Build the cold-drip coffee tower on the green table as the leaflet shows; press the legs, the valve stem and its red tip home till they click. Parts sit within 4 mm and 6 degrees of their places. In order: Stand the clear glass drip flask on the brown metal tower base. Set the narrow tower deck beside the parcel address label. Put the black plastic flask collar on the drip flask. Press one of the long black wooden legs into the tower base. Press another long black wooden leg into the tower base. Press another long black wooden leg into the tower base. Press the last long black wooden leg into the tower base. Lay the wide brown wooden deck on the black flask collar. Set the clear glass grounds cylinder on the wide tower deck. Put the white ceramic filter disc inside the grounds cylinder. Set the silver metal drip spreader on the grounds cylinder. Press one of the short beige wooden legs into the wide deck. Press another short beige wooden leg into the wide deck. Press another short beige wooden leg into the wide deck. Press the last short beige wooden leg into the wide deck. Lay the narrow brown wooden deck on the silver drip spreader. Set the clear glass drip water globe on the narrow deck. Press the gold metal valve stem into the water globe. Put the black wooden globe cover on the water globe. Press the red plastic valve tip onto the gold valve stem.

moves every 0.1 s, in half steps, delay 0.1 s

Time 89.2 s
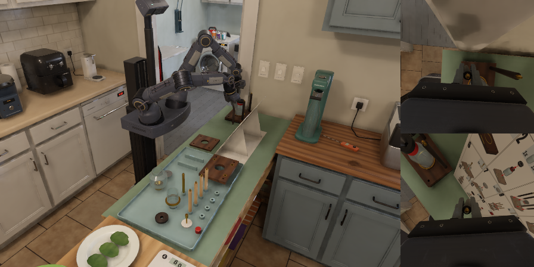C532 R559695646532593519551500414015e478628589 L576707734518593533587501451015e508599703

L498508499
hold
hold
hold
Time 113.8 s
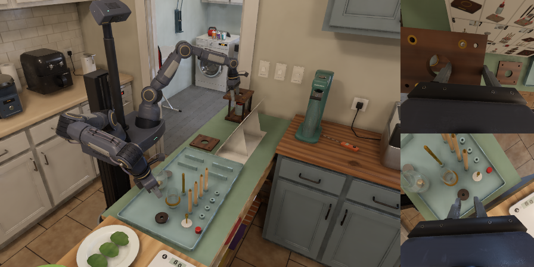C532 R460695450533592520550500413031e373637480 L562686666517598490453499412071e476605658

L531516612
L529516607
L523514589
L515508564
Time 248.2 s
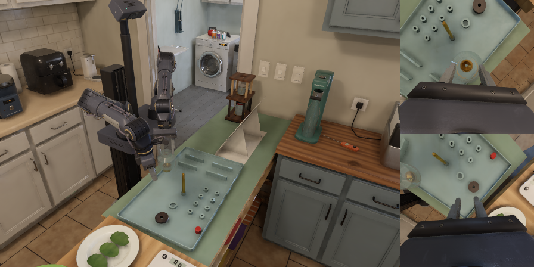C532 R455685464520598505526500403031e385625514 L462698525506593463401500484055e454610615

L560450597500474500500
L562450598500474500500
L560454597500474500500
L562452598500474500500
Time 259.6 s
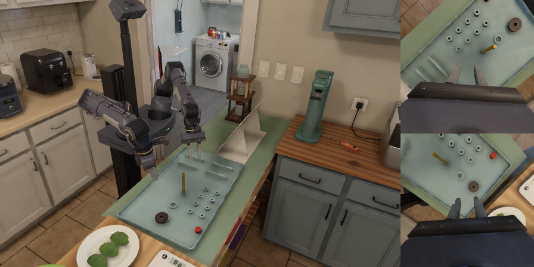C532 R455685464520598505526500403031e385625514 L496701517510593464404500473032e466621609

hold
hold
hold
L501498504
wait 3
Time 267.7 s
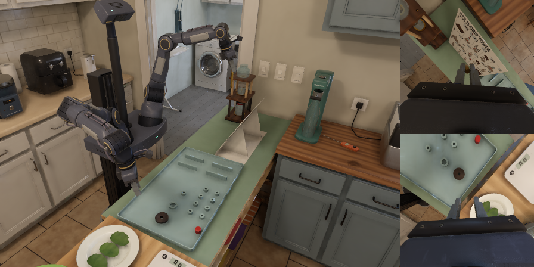C532 R442685442520598505526500403031e373625493 L548626625535593509526500404011e455592642

B500527500
B500541500
B500552500
B500560500
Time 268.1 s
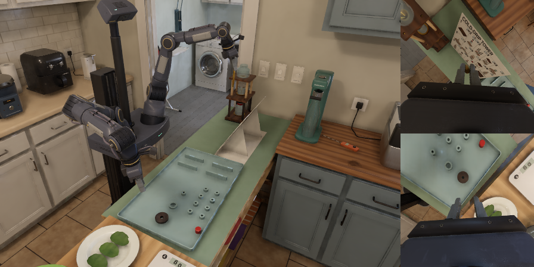C532 R447685450520598505526500403031e378625501 L553626633535593509526500404011e460592650

B500564500
B500564500
B500561500
B500556500
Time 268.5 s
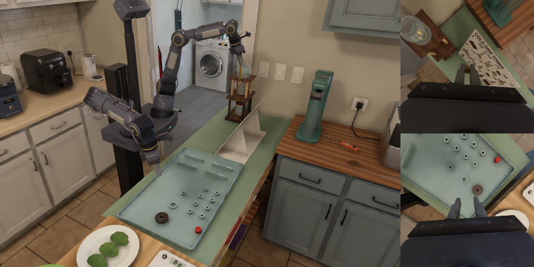C532 R458685470520598505526500403031e390625523 L564626653535593509526500404011e472592672

B500545500
B500533500
B500519500
hold
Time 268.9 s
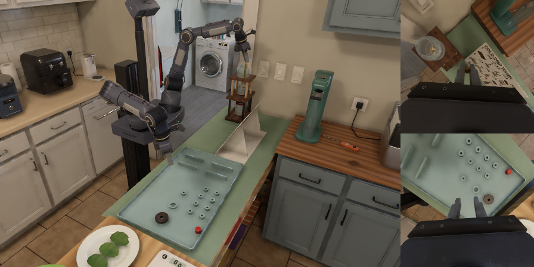C532 R469685490519598505526500403031e400625540 L575626672535593509526499403011e482592689

hold
hold
hold
hold
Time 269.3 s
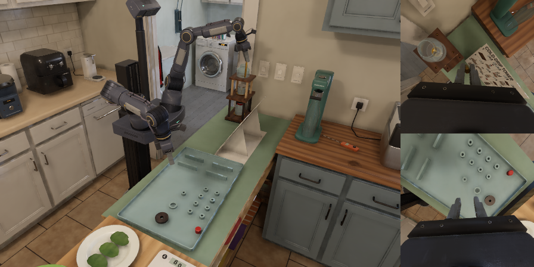C532 R470686490520598505526500403031e400625541 L575626672535593509526500403011e483592690

hold
hold
hold
L500486516
L502470532
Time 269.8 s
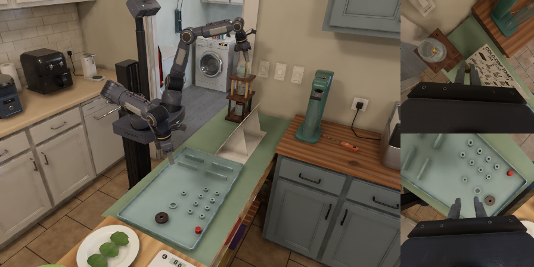C532 R470685491520598505526500403031e401625541 L576626673535593509526500404011e483592690

L502452554
L503442571
L505442588
L507452595
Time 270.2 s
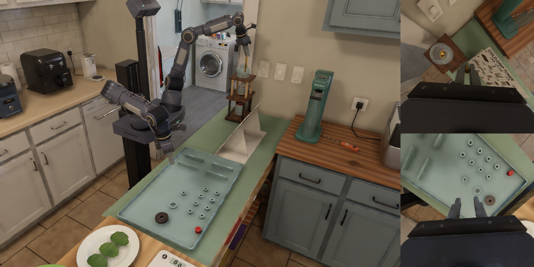C532 R470685491520598505526500403031e400625541 L576618682535593509526499403011e485592693

L506468599502500499500
L506482597
L505494580
L503504557
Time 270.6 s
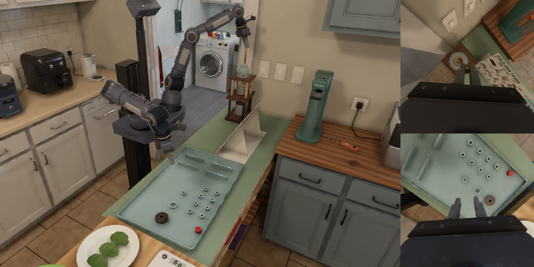C532 R470685491520598505526500403031e400625541 L578610701535593510526500403011e488594698

L500504529
hold
hold
hold
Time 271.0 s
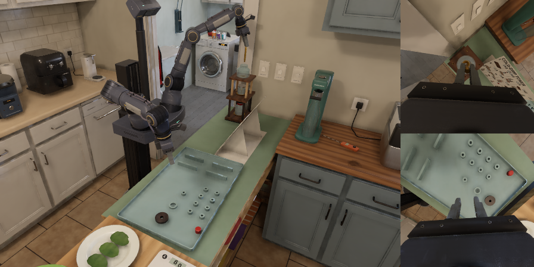C532 R470685491520598505526500403031e400625541 L578611708535593510526500403011e489594701

hold
hold
L497500503
hold
hold
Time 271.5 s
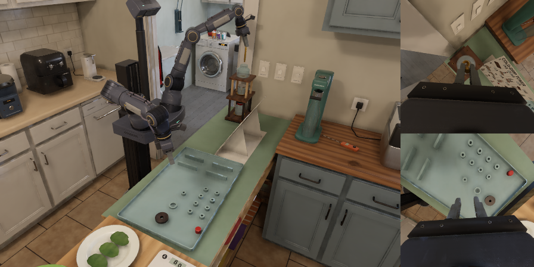C532 R470685491520598505526500403031e401625541 L578611708535593510526500403011e488594701

hold
L498514501
L498530501500498500500
L498546501
L499556504
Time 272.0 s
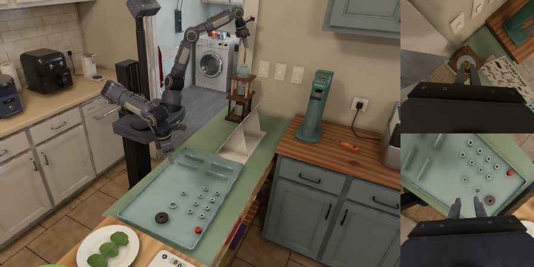C532 R470685491520598505526500403031e401625541 L578613708535593510526501403011e487593702

L499562502
L498562501
L496560501
L495554503
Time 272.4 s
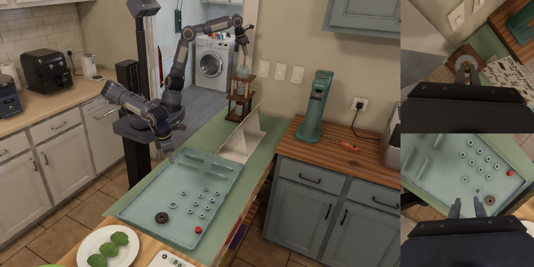C532 R470685491520598505526500403031e401625541 L578625708535593510527501404011e482592706

L498544501
L499532502
L499522502
L498516501
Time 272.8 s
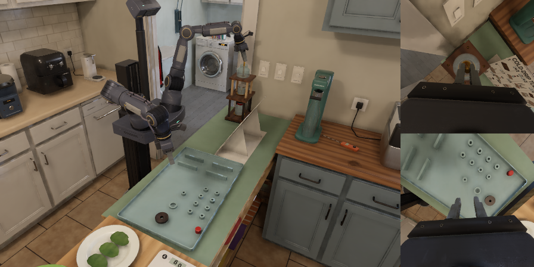C532 R470685491520598505526500403031e401625541 L578636708535593510527501404011e480591708

L497508503
hold
hold
hold
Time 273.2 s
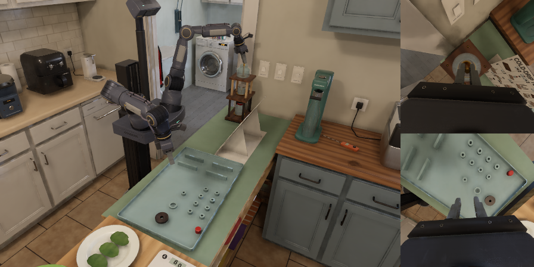C532 R470685491520598505526500403031e401625541 L578639708535593510527501404011e480591709

hold
L498510501
L498522501
L498526501
L499522502
L501518502
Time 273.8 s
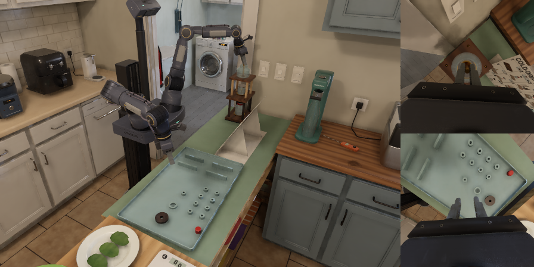C532 R470685491520598505526500403031e401625541 L578642708535593510527500404011e479591709

L503526503e505500489
L503528503e503500488
L503524505
L501514504
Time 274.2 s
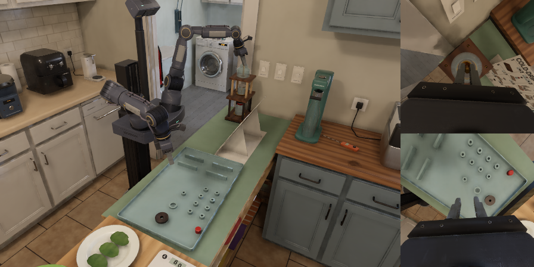C532 R469685490520598505526500403031e401625541 L578643708536593511527500404011e479591708

L499504504
L498502501
hold
hold
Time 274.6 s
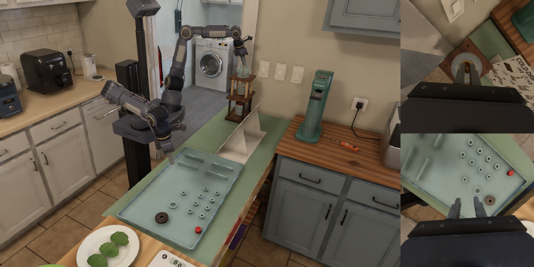C532 R470685491520598505526500403031e401625541 L578643708536593510527500404011e479591709

L497502503
L499498504500500500500
hold
hold
hold
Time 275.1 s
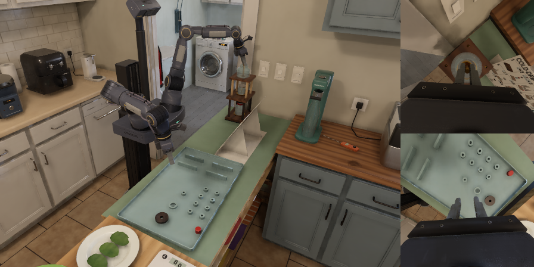C532 R470685491520598505526500403031e401625541 L578643708536593511527501404011e479591709

L498500501500500500511
hold
hold
hold
L499498502
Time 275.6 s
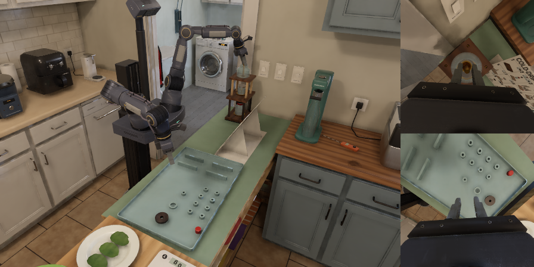C532 R470685491520598505526500403031e401625541 L578643708536593511527501404022e479591709

R505488512 L499484504
R512472524 L497464503498500501500
R521450543 L498440501
R530434556 L497426497499502502540
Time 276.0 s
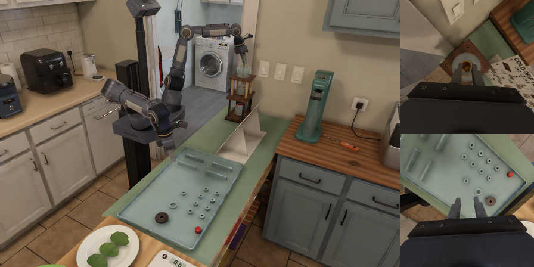C532 R471683493520598505526500403031e401624542 L578639708535593510527500404022e479591708

R534426563 L484456467499512502540
R536426566 L467502431499522502540
R534424565 L457536409499528502540
R534426563 L456548405499530504535
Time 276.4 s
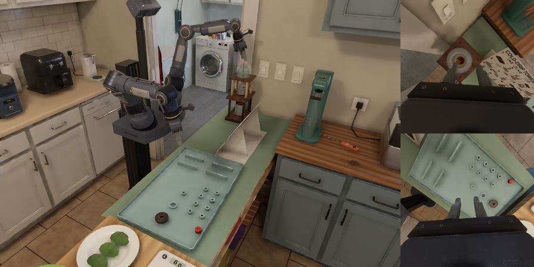C532 R479667506520598505526499403031e403616548 L574632699535593506517500401052e478591709

R531438554 L456554403499530504500
R522454541 L456554405499528504500
R510474524e506500502 L454554404499528504500
L456556405499528504500
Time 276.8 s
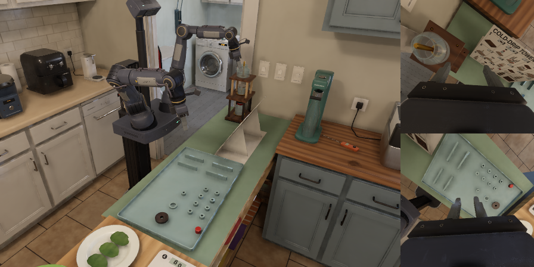C532 R484656516520598505526500403031e406611552 L566643679533594499497500400079e475591712

R498500501 L455558407499528504500
L455558409501530504500
L455558409501530504500e503496459
L457560409499528504500e503496451
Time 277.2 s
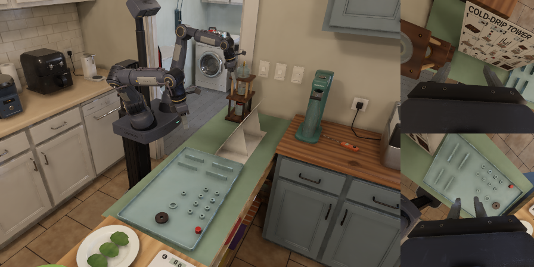C532 R484656516520598505526500403031e406612552 L557655660529595493476500403079e475590709

L458560412499526504500
L457560414499526504500
L457562414501528504500
L459562414501528502500
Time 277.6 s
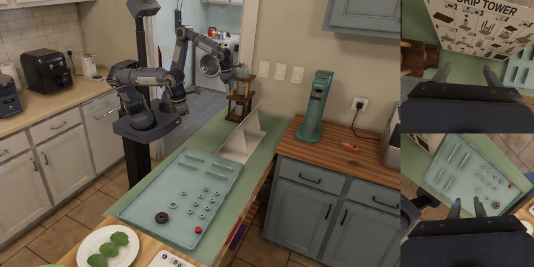C532 R484656516520598505526500403031e406612552 L550666643526596489461500408079e476590699

L459564414501528502500
L457566416499526504500
L459566416499526504500
L461564417501526502500
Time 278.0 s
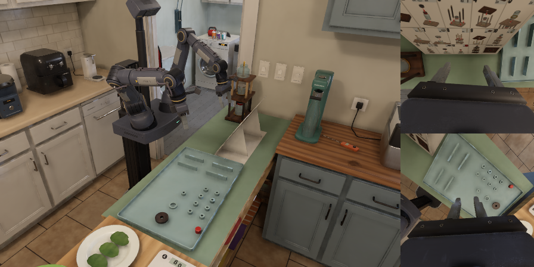C532 R484656516520598505526500403031e406612552 L541682623520597485442499419079e479592686

L461566417501526502500
L460566419501526502500
L460568420499526502500
L460568419499526502500
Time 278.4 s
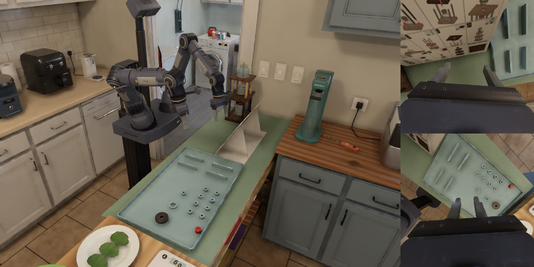C532 R484656516520598505526500403031e406612552 L533695605515597483428499431079e483597671

L462568421501526502500
L463568422502526501500
L469558438502520501500
L475544454500516500500
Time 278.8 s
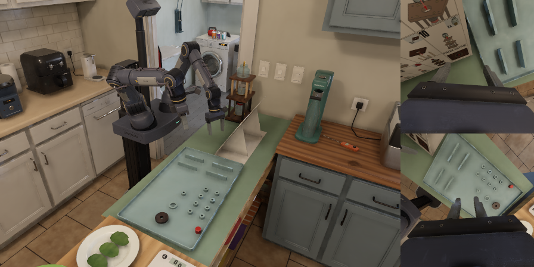C532 R484656516520598505526500403031e406612552 L526708590511598483418499443079e486605656

L486524475
hold
hold
L499496502
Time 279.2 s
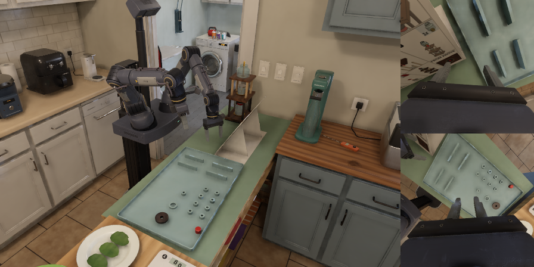C532 R484656516520598505526500403031e406612552 L523715584510598482414499449079e487610650

hold
B500497500
B500490500
B500480500
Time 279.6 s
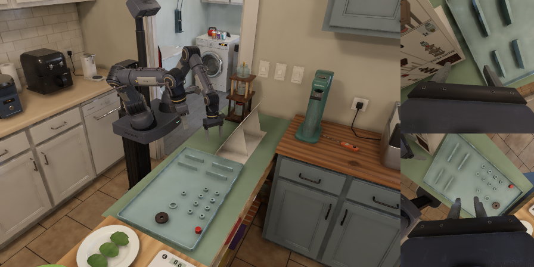C532 R484655516520598505526500403031e406612552 L523715583510598482414499449079e487610650

B500471500
B500463500
B500455500
R498498501 B500448500
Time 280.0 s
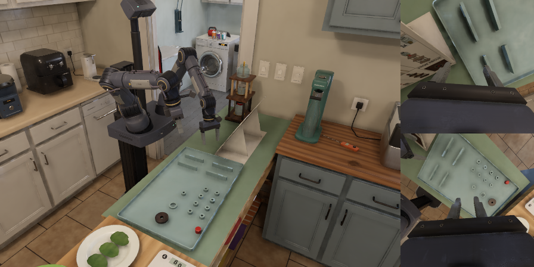C532 R478656505520598505526500403031e400612542 L516715572510598482414499449079e482610640

B500442500
B500437500
B500433500
B500429500
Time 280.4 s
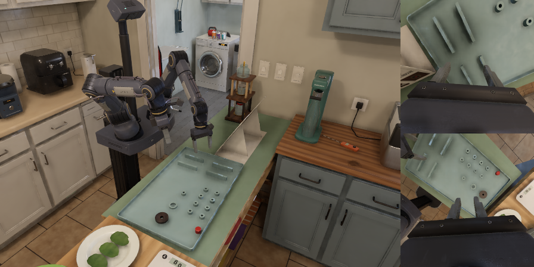C532 R466655484520598505526500403031e389612522 L504714551510598482414499449079e470610620

B500427499
B500424499
B500425500
B500427500
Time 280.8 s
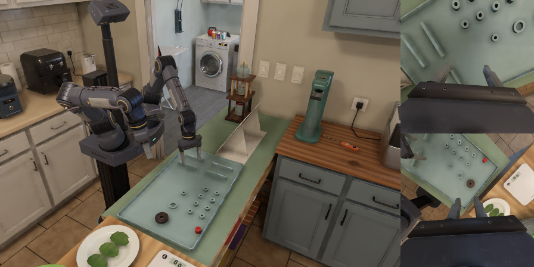C532 R450656457520598505526500403031e374612496 L489715524510598482414499449079e455610594

B500429500
B500432500
B500437500
B500442499
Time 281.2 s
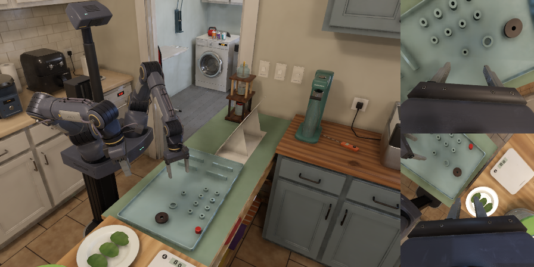C532 R438656435520598505526500403031e359612471 L476715502510598482414499449079e441610569

B500446500
B500455500
B500463500
B500471500
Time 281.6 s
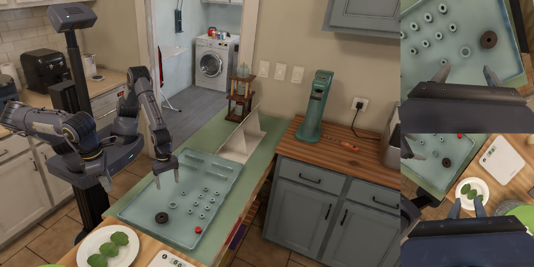C532 R426656414520598505526500403031e348612452 L464715481510598482414499449079e430610550

B500480500
B500489500
hold
hold
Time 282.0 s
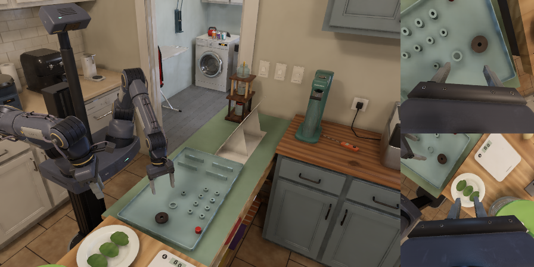C532 R422656408520598505526500403031e344612444 L461715475510598482414499449079e426610542

hold
hold
hold
hold
